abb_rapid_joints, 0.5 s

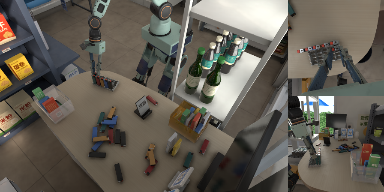R joints 13 26 5 118 21 23 -53, 524 -32 87, 27 13 -95, 42 -91 0, 22. Torso joints 383. Base. Camera 874 769 866, -43 -47 -77, -74 67 0
MoveAbsJ [13.4,26.2,4.8,117.7,20.7,22.9,-52.6], vmax, fine, tool0;
g_MoveTo 22.3;
Set_torso [383.2];
Set_base [0.0,0.0,0.0];

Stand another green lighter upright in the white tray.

MoveAbsJ [8.4,27.5,0.9,114.5,17.1,26.3,-47.3], vmax, fine, tool0;
g_MoveTo 13.5;
Set_base [0.0,0.1,0.0];
